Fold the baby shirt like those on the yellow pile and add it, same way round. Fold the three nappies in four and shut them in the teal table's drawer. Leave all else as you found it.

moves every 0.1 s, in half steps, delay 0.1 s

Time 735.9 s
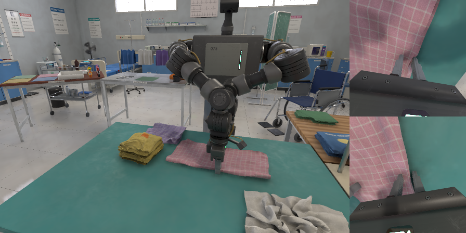C522 R543623413506600503468505405025e506522454 L556623453496600497532504595024e606523432

hold
R503504505502500500496 L499504494500500500496
R504504507
R504504507500500500494 L499504496500500500496
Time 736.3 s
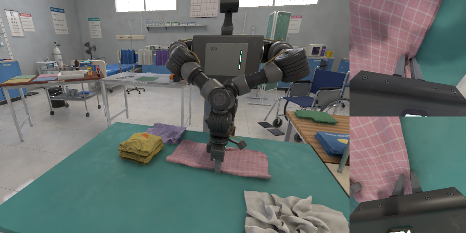C522 R543623413506600504468505405017e506522454 L556623452496600497532505595016e606523432

R504504507 L499504496
R501504506500500500497 L499504496502500500497
R501504504 L499504494
R501504504502500500497 L499504494500500500497
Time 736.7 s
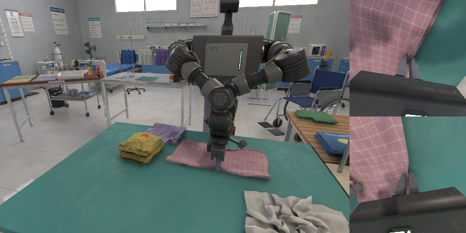C522 R544623415506600504468505405008e506522454 L556623451496600497532505595009e606523432

R501504504 L499504494
R501504506
R501504506500500498500 L499504494
hold
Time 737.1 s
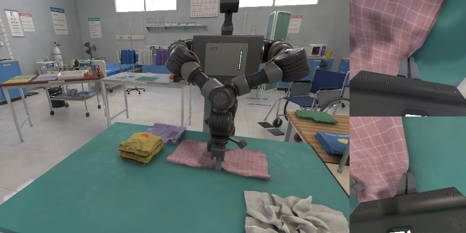C522 R544623415506600504468506405002e505522454 L555623451496600497532505595005e606523432

R500504502
hold
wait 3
R500500500 L500500500
hold
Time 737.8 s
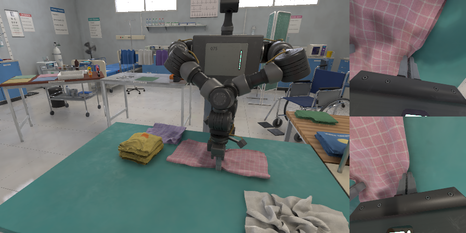C522 R544623416506600504468506405002e505522454 L555623450496600497532505595005e606523432

hold
hold
L500500500
R500500500
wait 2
R500500500500500500506 L500500500500500500506
hold
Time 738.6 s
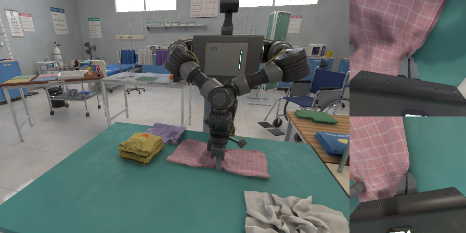C522 R544623416507600504468506405002e504522454 L555623450496600497532505595004e606523432

hold
hold
R500500500500500500495 L500500500500500500495
hold
hold
